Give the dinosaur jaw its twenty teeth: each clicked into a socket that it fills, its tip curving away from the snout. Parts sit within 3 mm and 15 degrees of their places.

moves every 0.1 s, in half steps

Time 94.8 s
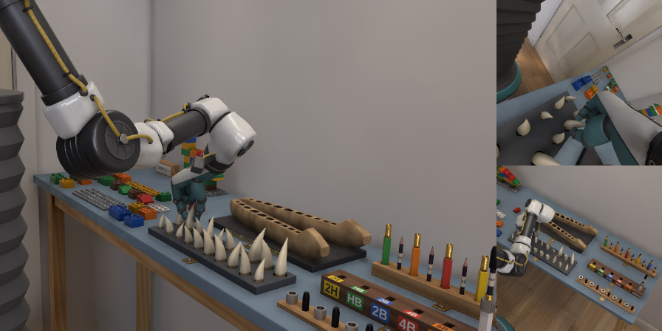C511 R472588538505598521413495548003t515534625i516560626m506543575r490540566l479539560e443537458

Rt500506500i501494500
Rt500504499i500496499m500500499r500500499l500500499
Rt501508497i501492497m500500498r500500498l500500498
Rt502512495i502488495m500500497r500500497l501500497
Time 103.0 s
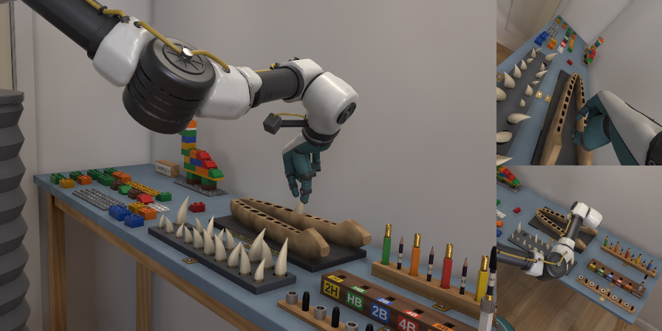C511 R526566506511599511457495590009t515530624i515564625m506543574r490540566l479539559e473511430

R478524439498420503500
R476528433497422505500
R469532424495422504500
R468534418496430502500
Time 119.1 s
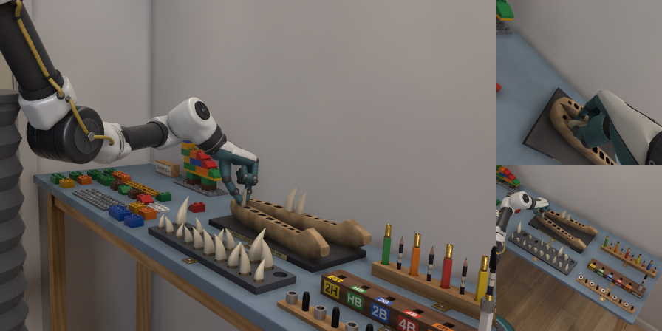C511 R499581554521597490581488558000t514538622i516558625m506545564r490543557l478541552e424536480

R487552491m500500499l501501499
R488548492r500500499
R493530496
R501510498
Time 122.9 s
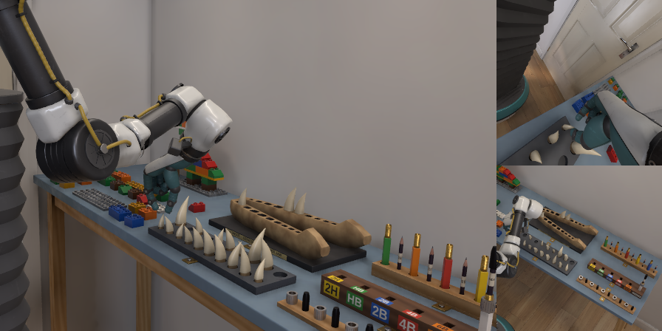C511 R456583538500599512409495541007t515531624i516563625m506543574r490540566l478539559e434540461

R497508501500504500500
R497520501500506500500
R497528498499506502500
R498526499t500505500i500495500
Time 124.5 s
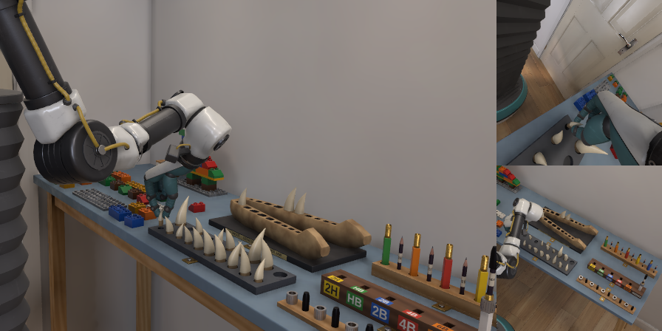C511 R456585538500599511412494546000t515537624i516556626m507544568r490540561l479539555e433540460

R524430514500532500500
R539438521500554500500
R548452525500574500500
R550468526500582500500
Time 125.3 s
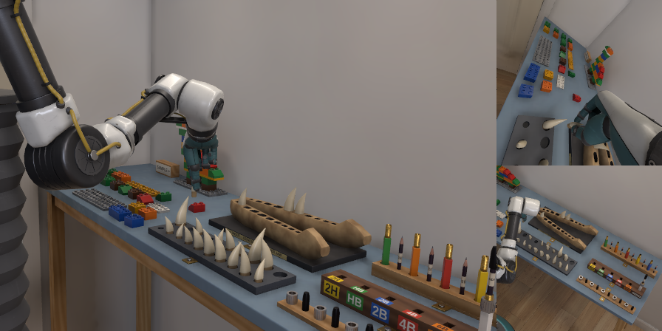C511 R474572547509599507487494599000t515537624i516556626m507544567r490541560l479540554e431542457

R539500524498580499500
R540500527498578499500
R540502527499578497500
R544504527499578497500
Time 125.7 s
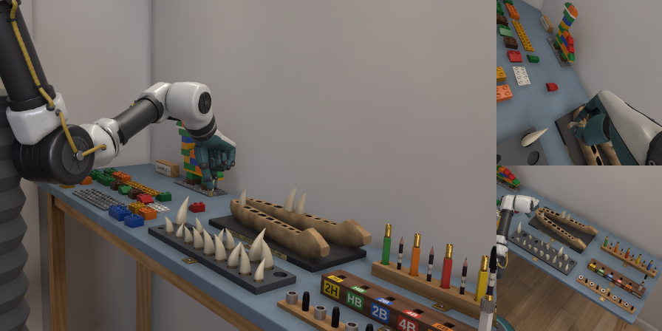C511 R483573551511599501540495591000t515537624i516556626m507544567r490541560l479540554e423542465

R547506530499574497500
R555506533499568497500
R557508534498558499500
R549508528498538499500
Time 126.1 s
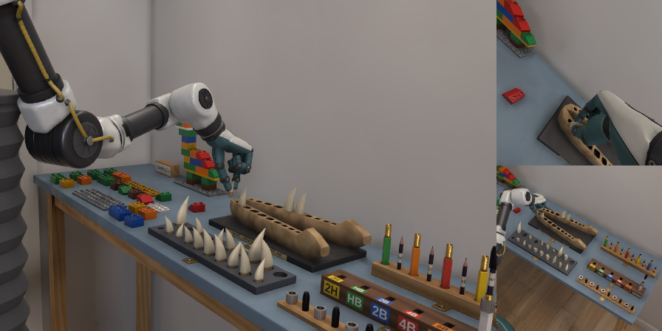C511 R494574558510599496575495566000t515537624i516556626m507544567r490541560l479540554e423538478

R531506519498518499500
R514506507
R503504502
hold
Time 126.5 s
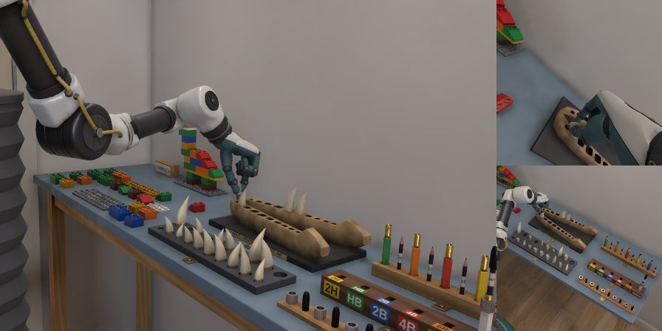C511 R497576559510599495578495562000t515537624i516556626m507544567r490541560l479540554e426535482

R496498499
hold
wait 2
R497498498501502498500
R497500498504504498500
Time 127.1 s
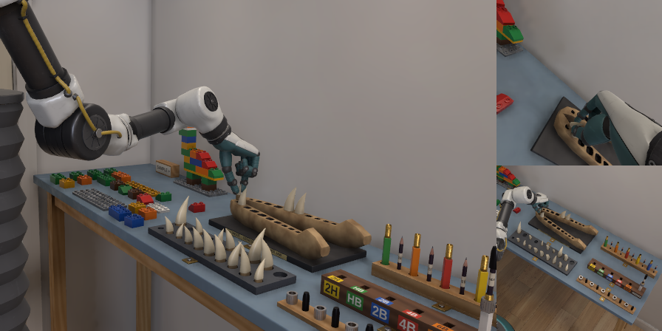C511 R497576559511599496579494562000t515537624i516556626m507544567r490541560l479540554e426535482

R497502498504504498500
R497504498
R497508498
R497510498
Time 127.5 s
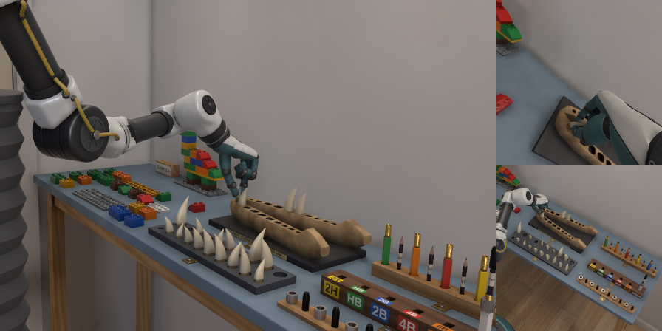C511 R497578559511599497579493560000t515537624i516556626m507544567r490541560l479540554e425536481

R497506501t502507498r499501499
hold
hold
hold
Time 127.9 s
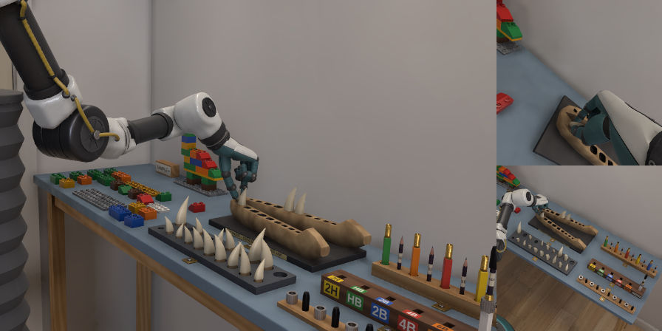C511 R497579559511599497579493561000t515537624i516556626m507544567r490542559l479540554e425536481

R497508498500506500500t501510497i502490497
R495520497500510500500t503521492i504480491
R493528496t504532484i506469483m500501499
R489534495t505535481i507466480m500501498r500501499l500501499
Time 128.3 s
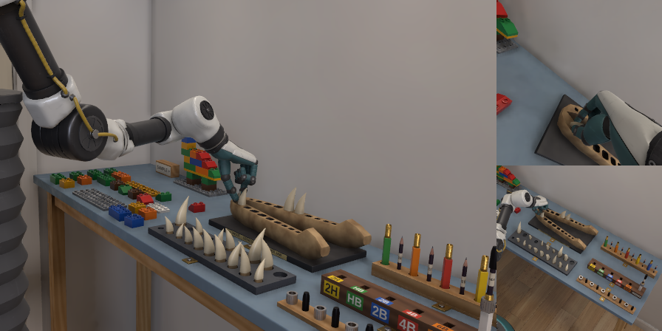C511 R497581559512599497582492557000t514539624i516555625m507544566r490542559l479540554e425535482

R488544492m500501498r500501498l500501498
R487552491m500500498r500501498
R487554491t506533483m500500498r500501498
R488550492495500504500
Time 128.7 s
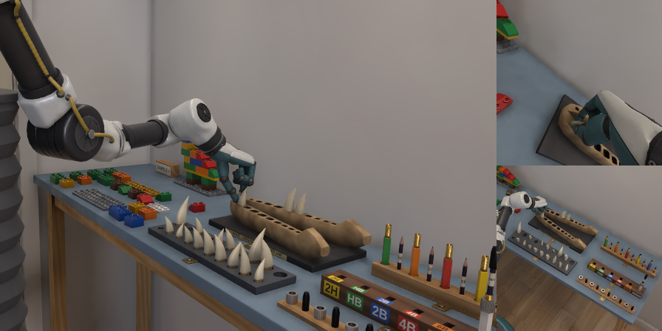C511 R496581559514599499582489557000t514541623i516557626m507545564r490543557l478541552e424536481

R493534496
R498516499
R500502500
R500492500
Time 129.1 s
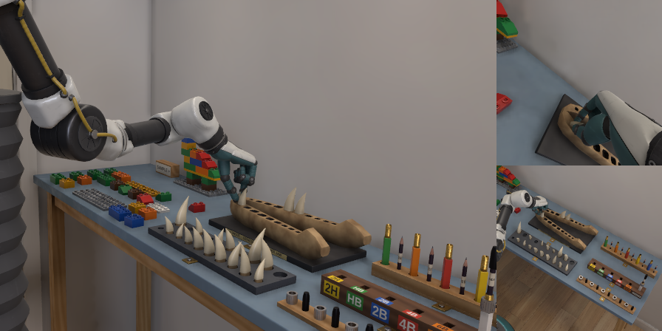C511 R497581559512599497582492557000t514539624i516556625m507545563r490543556l478541552e425535482

R500490500
hold
hold
R497490501t504527487i505474487l500500499
Rt501510497i501491497l500500499
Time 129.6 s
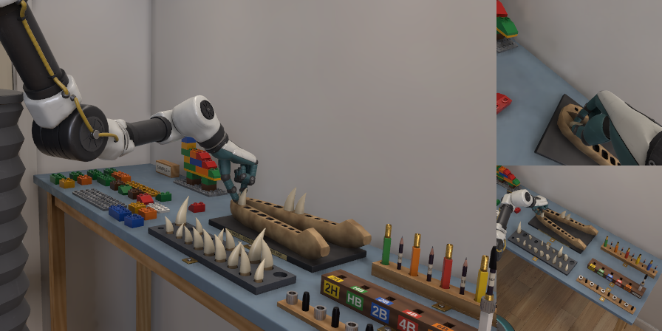C511 R497581559512599496582493557000t515539624i516555625m507545563r490543556l478541551e425535482

R497488501t500499500i500501500l500500501
R496484499t500497500i500503500l500500501
R489476498500494500500t500496500i500505500
R478470493498484499500t500490500i499510500m500500502r500498503l501499503
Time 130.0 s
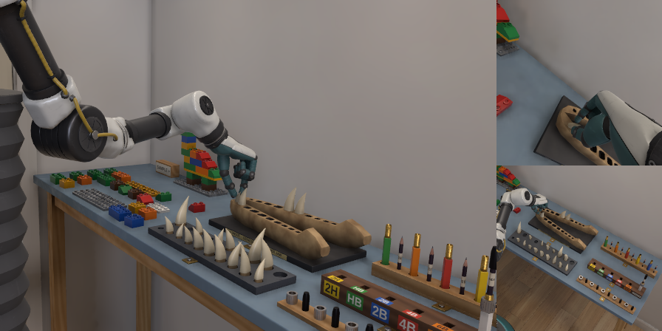C511 R496578559512599497580492559003t514534624i516560626m507545563r490543556l478541552e424536482

R463466487497460498500t501492500i499508500m500499507r500499503
R449468482497434498500i499504500m500499505r500498506l501498505
R447476479495418497500m500498505
R448486477495412497500m500499504r500500502l501499504
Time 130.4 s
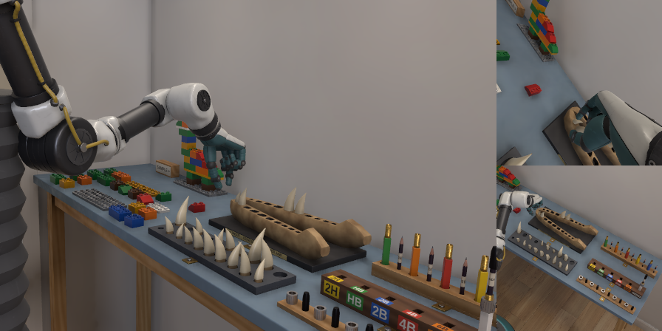C511 R487572556515599500547493588012t515528624i515566626m507543570r490541562l478539557e422540473

R454494479496412495500r500500502l500500502
R459502479498414496500r500499503l500500502
R460506478498414496500m499501502
R460508478499416497500r500500502
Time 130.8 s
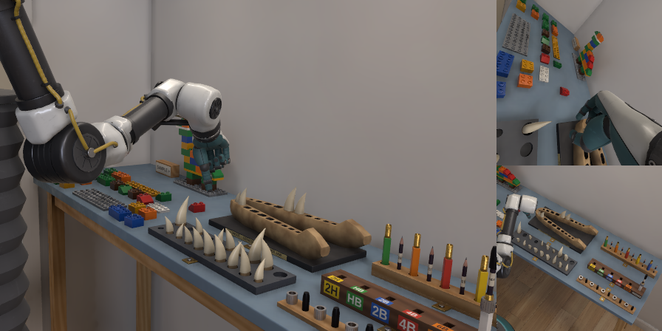C511 R479573552517598507489495599012t515528624i515566626m506543573r490540565l478539559e428541464

R458510476499418497500
R456512475499418497500m500501501
R452516475502426497500
R450520474501436498500m500500501
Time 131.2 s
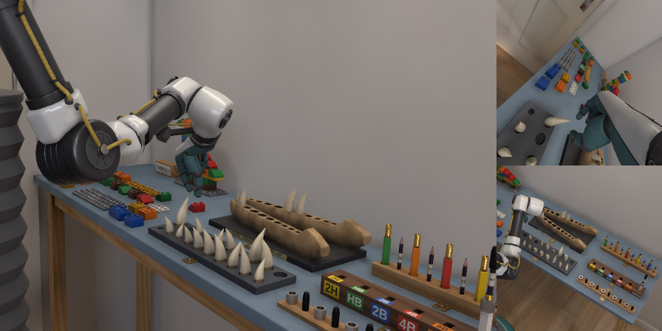C511 R470576548514598516440495580012t515528624i515566626m506544574r490540566l478539560e435540459

R460522480500460500500
R476518489500482500500
R489512495
hold
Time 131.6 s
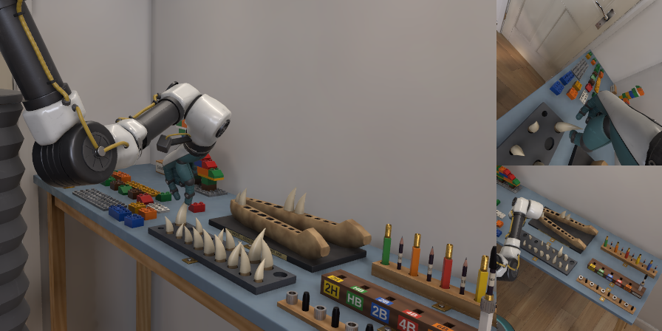C511 R466580546512598518430495572012t515528624i515566626m506543574r490540566l478539560e434541458

hold
hold
hold
R500506500
R500518500
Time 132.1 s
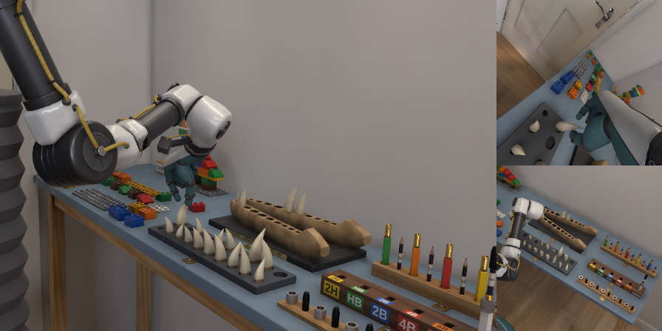C511 R466581546512598518431495572012t515528624i515566626m506543574r490540566l478539560e434541458

R497526501
R497528501t500504500i501494500
R497520501
R497512501t500504500i501494500
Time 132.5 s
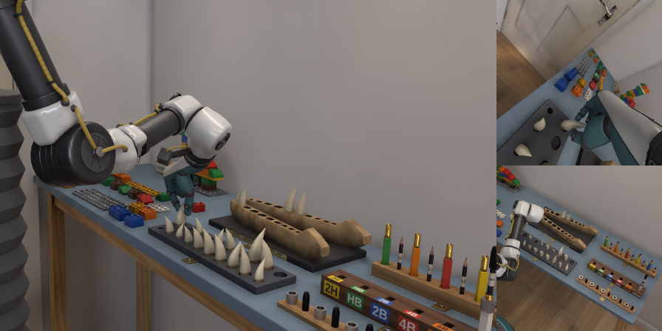C511 R466586546511598518431495572006t515531624i516561626m506543574r490540566l478539560e433541458

Rt499504500i500494500
Rt500503500i500494500
Rt500501500i500497499
R498498499t501505498i501494497m500500499r500500499l501500499
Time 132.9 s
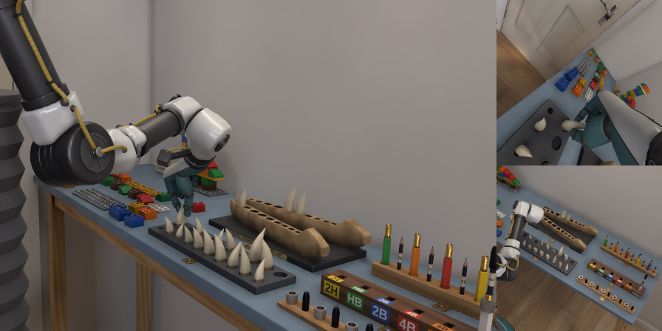C511 R466587546512598518431495572004t515531625i516558626m506543574r490540566l478539560e433541458

R498498499t501510497i502491496m500500497r500500497l501500497
Rt501512496i502490496
R497494501m500500497r500500497l501500497
R497478501t501511497i501490497m500500497r500500497l501500497
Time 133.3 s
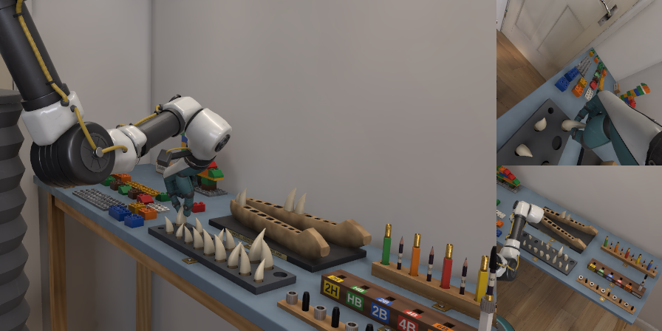C511 R466586546512598518431495572003t515533624i516557625m506544571r490540562l479539556e433541458

R500458500500502500500m500500497
R516438498500510500500m500500497r500500497l500500498
R534430496500522500500i502489496m500500497l500500498
R559434494500546500500m500500497r500501497
